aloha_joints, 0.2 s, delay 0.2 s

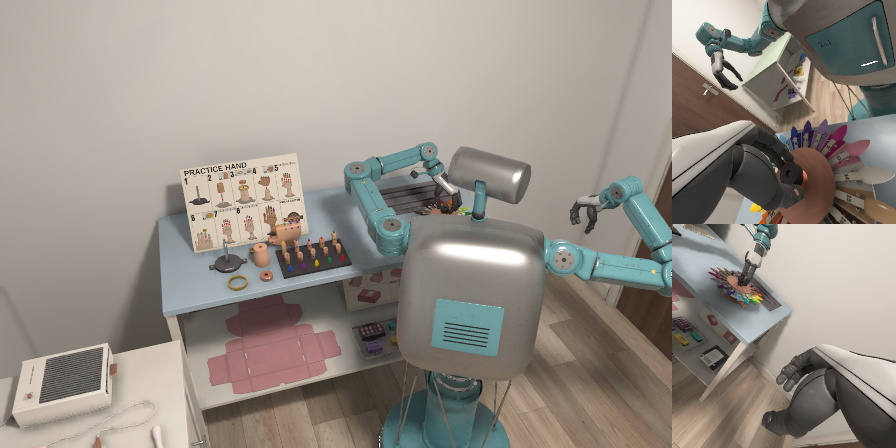R joints -13 81 68 133 105 -86 9, 399 -344 164, -1 0 -100, 86 51 -1, 40, tips 15 20 125, 24 75 125, 7 74 125. L joints 115 37 -89 91 126 -74 -57, 521 97 94, 0 1 -100, 32 95 2, 31, tips 15 -24 125, 24 -70 126, 7 -70 125. Torso joints 133. Base. Camera -1191 83 1221, 79 20 -58, 23 -97 -2
[2.014, 0.640, -1.559, 1.590, 2.200, -1.296, -0.993, 0.32, 0.015, -0.024, 0.125, 0.024, -0.070, 0.126, 0.007, -0.070, 0.125, -0.222, 1.412, 1.180, 2.314, 1.827, -1.497, 0.156, 0.41, 0.015, 0.020, 0.125, 0.024, 0.075, 0.125, 0.007, 0.074, 0.125, 0.133, 0.000, 0.000, 0.000]

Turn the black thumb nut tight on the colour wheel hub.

[2.226, 0.801, -1.791, 1.980, 1.763, -0.863, 0.062, 0.32, 0.015, -0.024, 0.125, 0.024, -0.070, 0.126, 0.006, -0.070, 0.125, -0.225, 1.410, 1.176, 2.315, 1.822, -1.495, 0.154, 0.41, 0.015, 0.019, 0.125, 0.024, 0.074, 0.126, 0.007, 0.074, 0.125, 0.135, 0.000, 0.000, 0.000]
